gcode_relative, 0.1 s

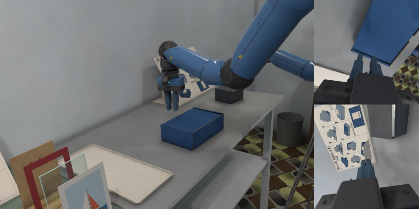R 560 -388 183, 85 -13 -50, -50 7 -86, 0. L 586 86 152, 0 0 -100, -97 -22 0, 20. Base. Camera -58 918 535, 62 -71 -33, -77 -63 -8

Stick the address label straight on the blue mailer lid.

T1 G91 G1 X-2.9 Y27.4 Z0.4 A0.0 B-0.3 C1.1 S0.0
